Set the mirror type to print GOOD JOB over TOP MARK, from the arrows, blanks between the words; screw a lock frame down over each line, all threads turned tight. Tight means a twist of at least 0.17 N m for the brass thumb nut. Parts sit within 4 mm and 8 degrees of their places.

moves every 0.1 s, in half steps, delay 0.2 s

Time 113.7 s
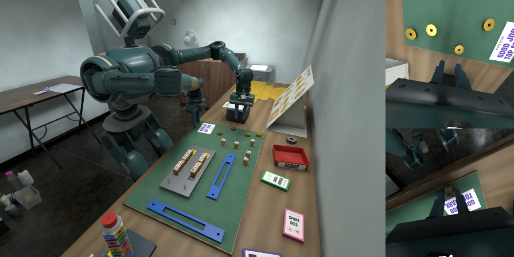C531 R504621464500600501562499578026e481544396 L559612460499600500410499544026e537538529

R500500500500500500474
hold
hold
hold
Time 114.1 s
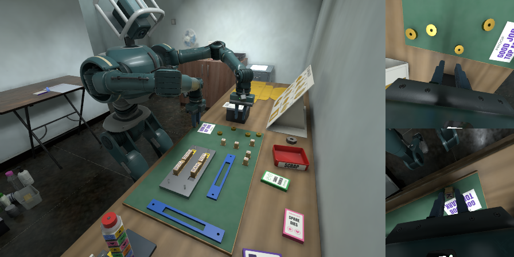C531 R504621464500600501562499578017e481544396 L559612460499600500410499544026e537538529

hold
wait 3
R500490487500506500500
R498476470500512500500
R495458439500524500500
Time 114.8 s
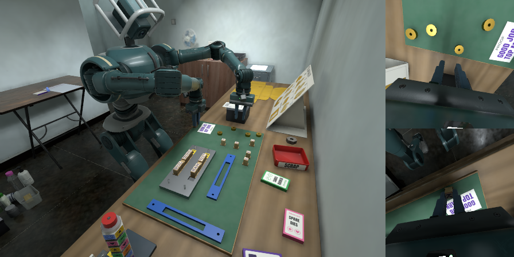C531 R504621464500600501563499578016e480543395 L559612460499600500410499544026e537539529

R495446412500534500500
R495454392500542500500e435462415
R493470379500548500500
R493486375498550501500
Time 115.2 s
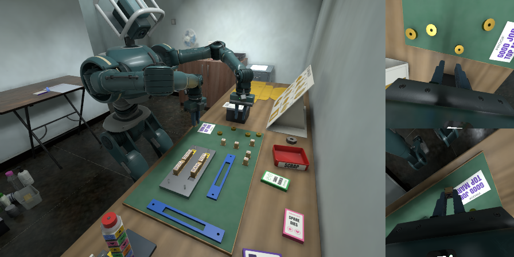C531 R503612449501600501578498563016e469536380 L559612460499600500410499544026e538539529

R494496372498550501500
R494500372498550501500
R492500373500550500500
R492502373500548500500e417504453
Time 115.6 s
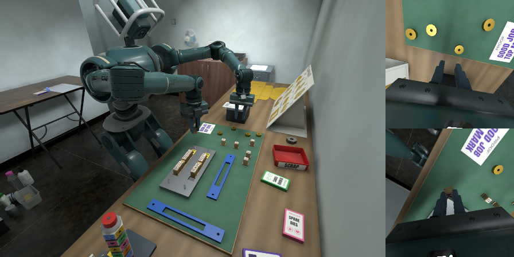C531 R501609421501600501596499529016e451536363 L559612460499600500410499544026e538539529

R494500372498548501500e425502465
R494500372498550501500e431504473
R494502377500550500500
R493500388500544500500
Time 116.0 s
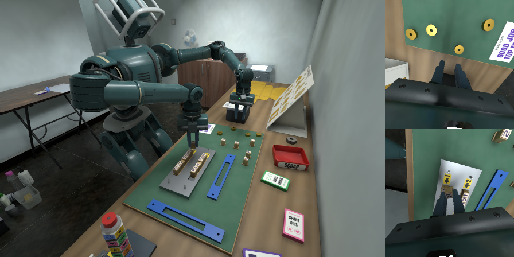C531 R499609392501600500600499491016e433537355 L559612460499600500410499544026e538538529

R494500403498538501500
R498502431497526499500
R499502460499516498500
R500500482500508500500
